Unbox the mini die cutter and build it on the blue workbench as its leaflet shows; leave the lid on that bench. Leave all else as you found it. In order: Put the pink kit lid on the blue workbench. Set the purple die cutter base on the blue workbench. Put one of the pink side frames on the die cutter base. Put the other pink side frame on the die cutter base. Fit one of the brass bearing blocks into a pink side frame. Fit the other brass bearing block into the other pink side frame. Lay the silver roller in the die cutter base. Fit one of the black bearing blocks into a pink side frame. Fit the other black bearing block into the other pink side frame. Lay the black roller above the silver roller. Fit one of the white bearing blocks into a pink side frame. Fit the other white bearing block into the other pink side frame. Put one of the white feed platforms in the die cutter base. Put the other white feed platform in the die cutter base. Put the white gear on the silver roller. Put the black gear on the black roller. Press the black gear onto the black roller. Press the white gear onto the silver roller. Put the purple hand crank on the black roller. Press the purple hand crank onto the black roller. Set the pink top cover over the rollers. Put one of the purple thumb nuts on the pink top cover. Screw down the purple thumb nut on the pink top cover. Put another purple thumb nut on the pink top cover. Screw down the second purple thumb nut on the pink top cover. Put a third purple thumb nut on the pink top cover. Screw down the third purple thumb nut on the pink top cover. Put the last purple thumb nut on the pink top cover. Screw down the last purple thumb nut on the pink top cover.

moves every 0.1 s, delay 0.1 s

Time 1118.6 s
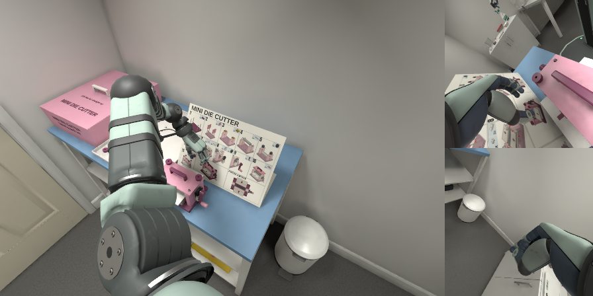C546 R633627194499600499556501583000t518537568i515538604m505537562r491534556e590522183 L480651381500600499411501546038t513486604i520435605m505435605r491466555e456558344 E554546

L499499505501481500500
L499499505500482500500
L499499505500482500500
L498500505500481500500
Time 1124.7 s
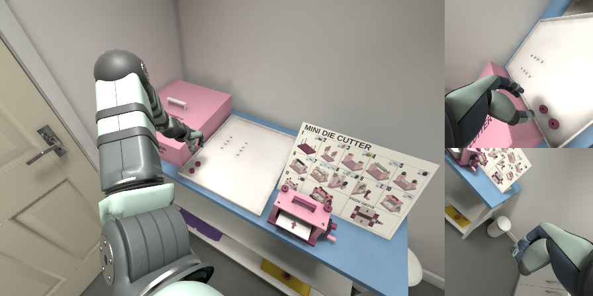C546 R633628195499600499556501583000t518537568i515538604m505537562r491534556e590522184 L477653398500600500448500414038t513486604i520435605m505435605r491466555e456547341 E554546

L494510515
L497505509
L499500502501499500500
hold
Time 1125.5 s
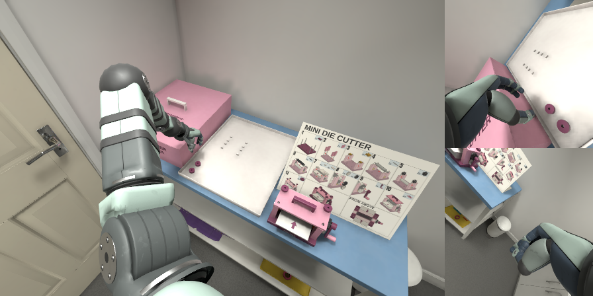C546 R633628194499600499556501583000t518537568i515538604m505537562r491534556e590522183 L476657404500600500449500414038t513486604i520435605m505435605r491466555e455552342 E554546

L501521499500501500500
L501531499
L500536499
L499535498
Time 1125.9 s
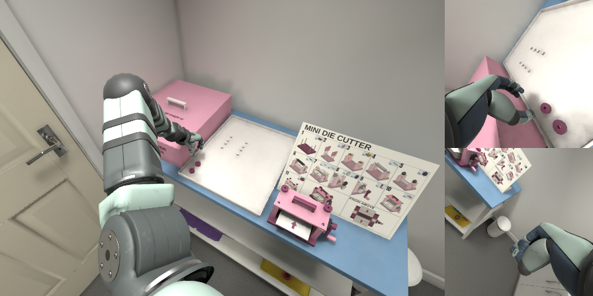C546 R633628194499600499556501583000t518537568i515538604m505537562r491534556e590522183 L476667404500600500448500414038t513486604i520435605m505435605r491466555e453563344 E554546

L500530498
L500523499
L500518499
L501515499
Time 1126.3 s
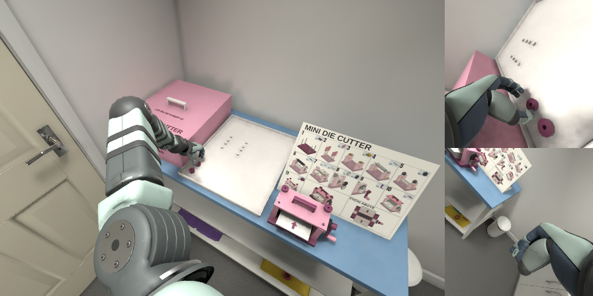C546 R633628194500600499556501583000t518537568i515538604m505537562r491534556e590522183 L476680403500600500449500414038t513486604i520435605m505435605r491466555e452574345 E554546

L500514499
L500508499
L500502498
hold
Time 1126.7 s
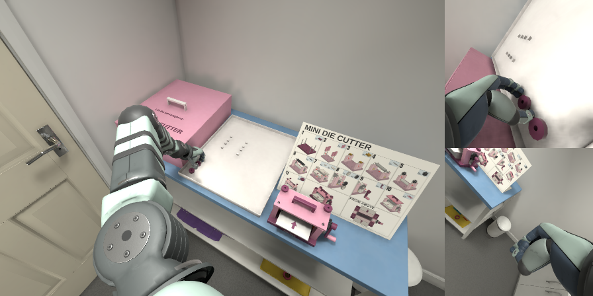C546 R633628194499600499556501583000t518537568i515538604m505537562r491534556e590522183 L476685403500600500449500414038t513486604i520435605m505435605r491466555e454578345 E554546

Lt500499500i500502500m501501500
Lt500496500i500505500m501504500
L500499499i500505500
Lt500496500i500505500m500504500
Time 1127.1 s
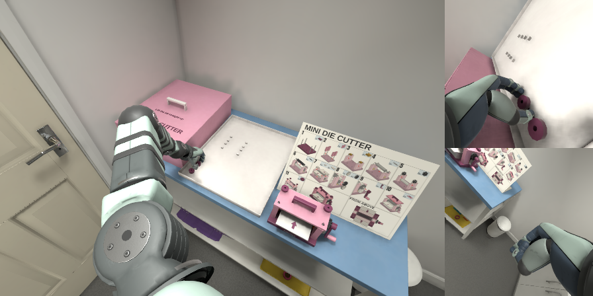C546 R633628194499600499556501583000t518537568i515538604m505537562r491534556e590522183 L476685403500600500449500414034t513484604i520438605m506437605r491466555e454578346 E554546

Lt500497500i500505500m500504500
Lt499497500i500505500m500504500
Lt499497500i500505500m500504500
Lt500496500i500505500m500504500
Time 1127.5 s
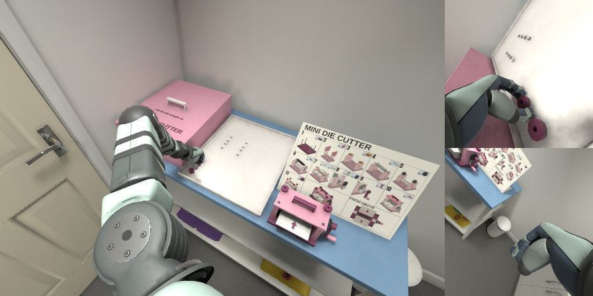C546 R633628194499600499556501583000t518537568i515538604m505537562r491534556e590522183 L476685403500600500449500414025t513480604i520444605m506442605r491466555e454578346 E554546

Lt500496500i500505500m500504501
Lt500501500i500500499m500504500
Lt500499500i500502499m499500500
Lt501493499i499504499m500501499r500500499
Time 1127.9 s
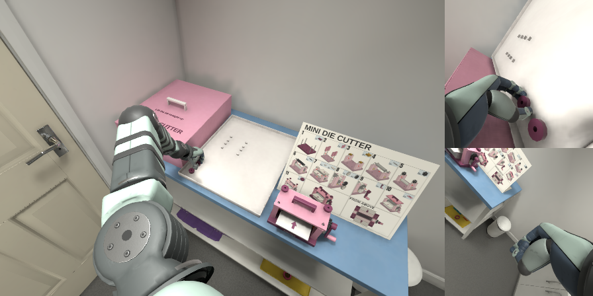C546 R633628194499600499556501583000t518537568i515538604m505537562r491534556e590522183 L476685403500600500449500414022t512481605i520447605m506445605r491466555e454578346 E554546

Lt501488498i499506499m500502499r500500497
Lt501490498i499505499
Li499506499m500504499
Lr500500498
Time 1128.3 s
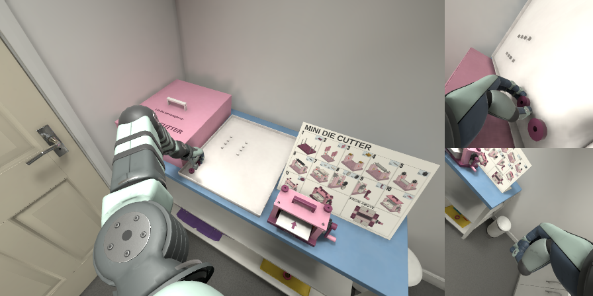C546 R633628194499600499556501583000t518537568i515538604m505537562r491534556e590522183 L476685403500600500449500414020t512478605i520447606m506445605r491466553e454578346 E554546

Lt501491498i499506498r500500498
Lr500500498
Lr500500498
L500497499t501490497r500499498
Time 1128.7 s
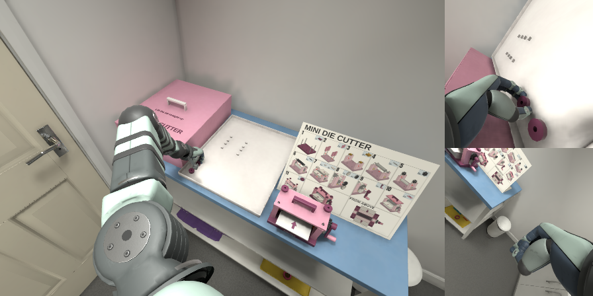C546 R633628194499600499556501583000t518537568i515538604m505537562r491534556e590522183 L476685403500600500449500414019t512478605i520448605m506445605r491466550e454578346 E554546

L500488499r500499498
L501479497i499506498m499504498r500499498
L510477489r500499498e489479495
L520479481t502489498m500505498e497475497
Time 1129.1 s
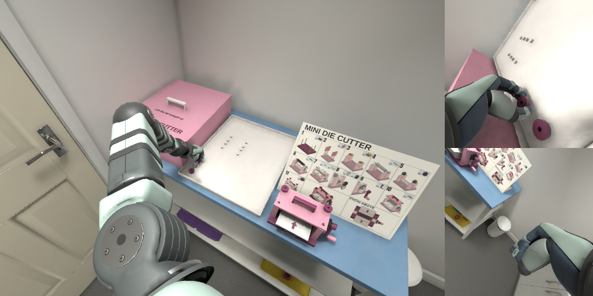C546 R633628194500600499556501583000t518537568i515538604m505537562r491534556e590522183 L477679403500600501449500414019t512478604i520448605m505445605r491465548e450572344 E554546

L531481473500499500500e509474501
L538482468500498500500e515474502
L540483465500498500500i499507498e514478501
L540483465500498500500t501488497e515482501
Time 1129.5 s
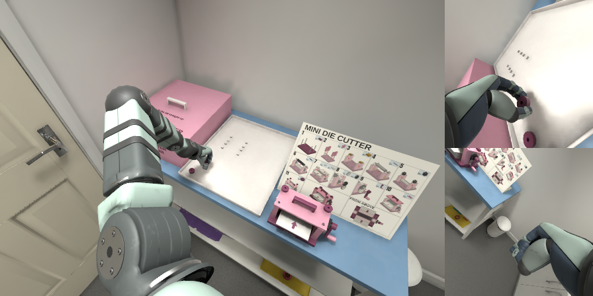C546 R633628194499600499556501583000t518537568i515538604m505537562r491534556e590522183 L491672391500600501450500413019t512478605i520448605m506446605r491464547e454561344 E554546

L540483465e516484501
L540484465500499500500
L540484466499498500500
L540484466499498500500
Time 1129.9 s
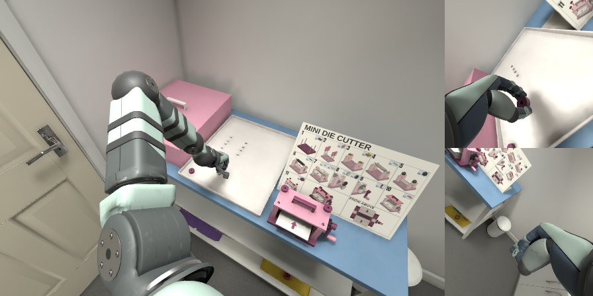C546 R633628194500600499556501583000t518537568i515538604m505537562r491534556e590522183 L508665376500600501452500412019t512478604i520448605m506445605r491464547e462555345 E554546

L541484465
L541484465500498500500
L540484466
L540484466500498500500
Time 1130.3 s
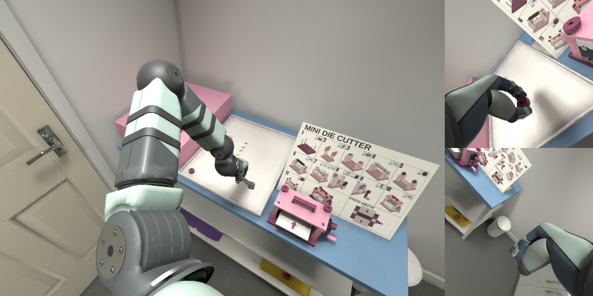C546 R632628194499600499556501583000t518537568i515538604m505537562r491534556e590522183 L526658361500600500454500411019t512478604i520448605m506445605r491464547e481549344 E554546

L540484466500498500500
L539484465500498500500
L538484466500498500500
L535486470500498500500e543494476
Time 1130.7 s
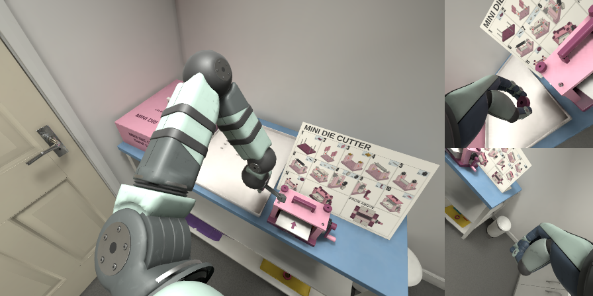C546 R632628194499600499556501583000t518537568i515538604m505537562r491534556e590522183 L543652346500600500456500410019t512478604i520448605m506445605r491464547e504543335 E554546

L524497479500498500500
L513508489
L504508497t503488497
L500503500
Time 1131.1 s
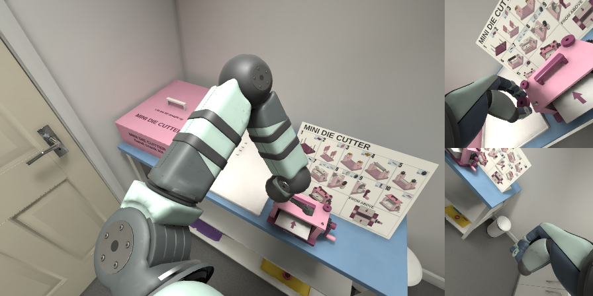C546 R632628194499600499556501583000t518537568i515538604m505537562r491534556e589522184 L552652338499600500457500410019t512478604i520448605m506445605r491464547e514544331 E554546

hold
hold
hold
L499501501500498500500
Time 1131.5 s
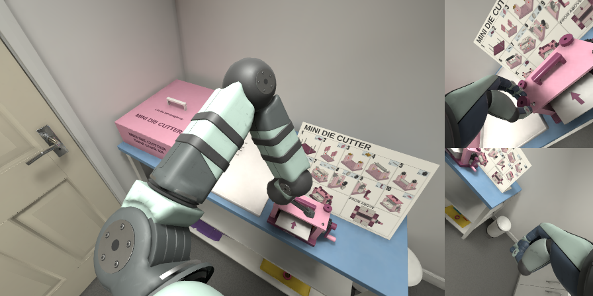C546 R632628194499600499556501583000t518537568i515538604m505537562r491534556e590522183 L553652338500600500457500410019t513478605i520448605m506446605r491464547e514545331 E554546

L499504502500496499500
L499505501499496499500
L499504501499496500500
L499504501500495500500
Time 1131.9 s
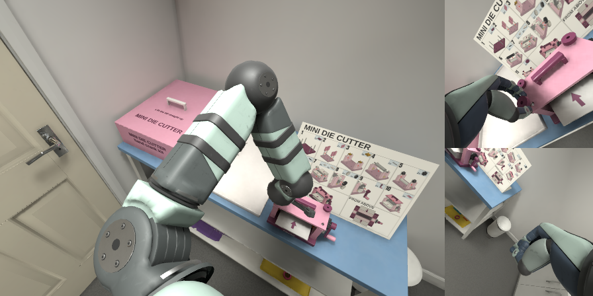C546 R632628194499600499556501583000t518537568i515538604m505537562r491534556e589522183 L553654339500600499462499408019t513478605i520448605m506446605r491464547e516546331 E554546

L500505501500495500500
L500505501500496500500
L499504501500497499500
L498504501
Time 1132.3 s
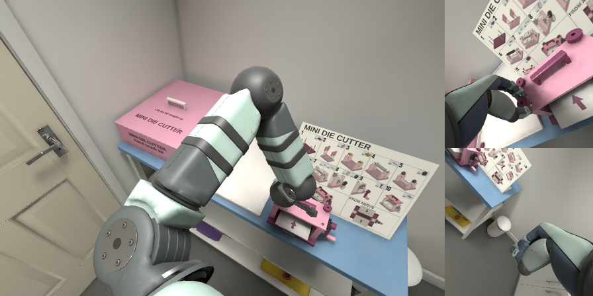C546 R632628194499600499556501583000t518537568i515538604m505537562r491534556e589522184 L553656339500600499468499405019t513478605i520448605m506446605r491464547e518548330 E554546

L498505501
L499505500
L499504500
Lt500488497m499504499
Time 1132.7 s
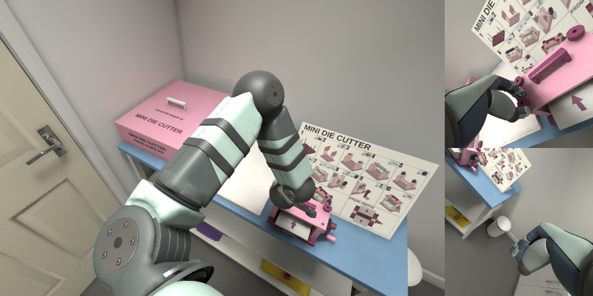C546 R632628194499600499556501583000t518537568i515538604m505537562r491534556e590522184 L553658339501600499469499405019t513478605i520448605m506446605r491464547e519550330 E554546

hold
hold
L498500501
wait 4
L498500500500510500500t500486497i499507498
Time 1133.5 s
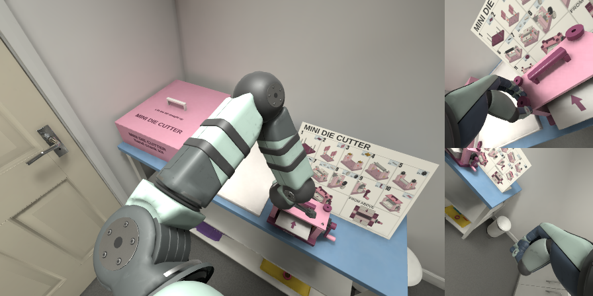C546 R632628194499600499556501583000t518537568i515538604m505537562r491534556e589522184 L553658339501600499469499405019t513479605i520448605m505446605r491464547e519550330 E554546

L498500500500521500500t500486496
L498500500500524500500
L498501500500523500500
L498501499500523500500
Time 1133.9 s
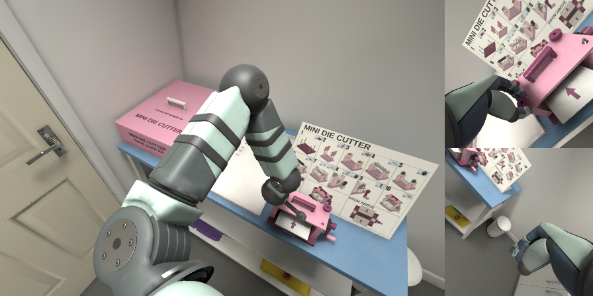C546 R632628194499600499556501583000t518537568i515538604m505537562r491534556e590522184 L553658339500600499441499419019t513478604i520448605m505446605r491464547e510548336 E554546

L498501499500522500500
L498501499499522500500
L498501499499522500500
L498501499500524500500
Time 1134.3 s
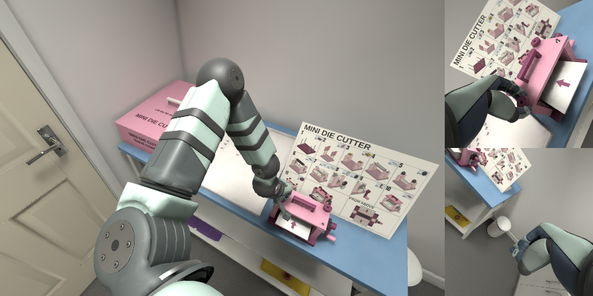C546 R632628194499600499556501583000t518537568i515538604m505537562r491534556e590522184 L553658339500600499418500442018t513478604i520448605m505446605r491464547e499548340 E554546

L498501499500527500500
L498501499499530500500e478507509
L497501498499534499500
L497501498500539499500
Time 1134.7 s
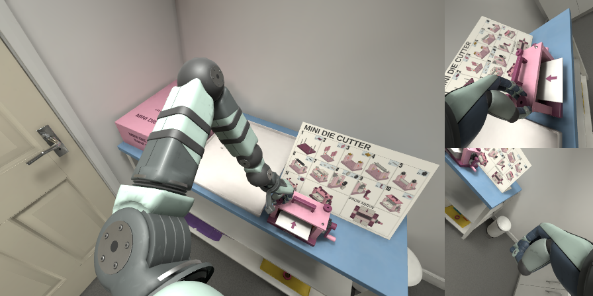C546 R632628194499600499556501583000t518537568i515538604m505537562r491534556e590522184 L553658339500600499402500482018t512478604i520448605m505445605r491464547e490550344 E554546

L497501498500543500500
L497501498500545500500t500488497i499508497
L497500498500546500500
L497500498500548500500
